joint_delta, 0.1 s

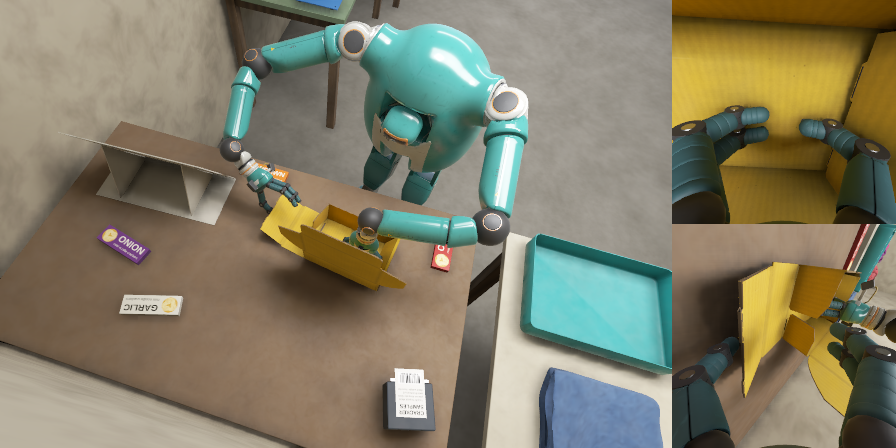R joints 50 66 -50 86 133 -56 -106, 486 -194 75, 5 83 -55, -33 54 78, 100, tips 0 -60 145, 12 58 147, -12 58 146. L joints 80 41 -79 95 73 -76 -9, 463 83 2, 4 -1 -100, -15 99 -2, 29, tips 0 24 129, 12 -22 130, -12 -23 131. Torso joints 464. Base. Camera 948 247 1146, -42 -22 -88, -56 83 5

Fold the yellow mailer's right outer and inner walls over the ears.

R504499500499499499502501i500500500m500500500 L492498495493492511497511t500505504i500488506m500499500 T499 B500500500
